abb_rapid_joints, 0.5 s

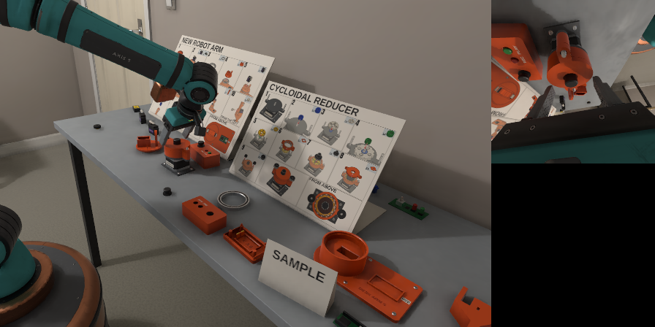R joints 49 1 115 28 84 -129, 476 -313 99, 16 52 -84, -95 30 0, 73. Camera -305 -900 508, 81 36 -45, 43 -90 5
MoveAbsJ [48.5,0.9,114.6,27.9,83.9,-129.1], vmax, fine, tool0;
g_MoveTo 73.1;

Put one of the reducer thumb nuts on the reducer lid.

MoveAbsJ [34.0,-10.8,122.2,26.5,65.8,-89.1], vmax, fine, tool0;
g_MoveTo 41.7;
